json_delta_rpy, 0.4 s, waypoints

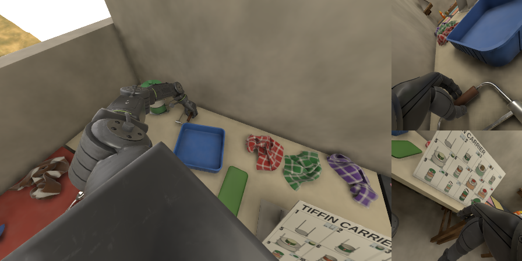R 59 -399 903, 0 0 -100, 100 0 0, 81, tips 13 -10 103, 18 89 104, 3 90 105, -11 90 102, -24 88 86. L 479 477 814, 1 7 -100, -48 88 5, 21, tips 13 -23 105, 20 -57 105, 5 -57 105, -8 -34 55, -18 -33 50. Base. Head 45 55. Camera 102 51 1459, 40 40 -82, 71 -71 0

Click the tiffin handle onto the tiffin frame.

{"right": {"position": {"x": 0.1, "y": 0.0, "z": 0.0}, "rotation": {"roll": 0.1, "pitch": 0.0, "yaw": 0.0}}, "left": {"position": {"x": 4.8, "y": -9.5, "z": -1.2}, "rotation": {"roll": -3.5, "pitch": 0.1, "yaw": -0.5}, "thumb": {"thumb_x": -1.0, "thumb_y": 0.0, "thumb_z": 0.0}, "middle": {"middle_x": 0.0, "middle_y": -0.2, "middle_z": -0.2}, "ring": {"ring_x": 0.0, "ring_y": -0.1, "ring_z": -0.4}, "little": {"little_x": 0.1, "little_y": -0.1, "little_z": 0.0}}, "base": {"forward": -0.1, "left": -0.1, "turn_left": 0.0}, "head": {"pan": -0.1, "tilt": 0.0}}
